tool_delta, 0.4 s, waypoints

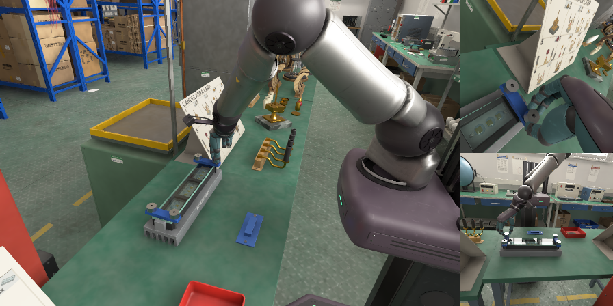R -26 459 781, 0 100 0, -14 0 99, 17, tips 15 30 124, 24 62 126, 6 62 126, -10 43 56, -22 42 51. Base. Camera 1376, 2 49 87, 100 -4 0

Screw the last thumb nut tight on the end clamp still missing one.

R501500501500500561485t501514496i498493497m500494497r499500501l501499500 B500500500
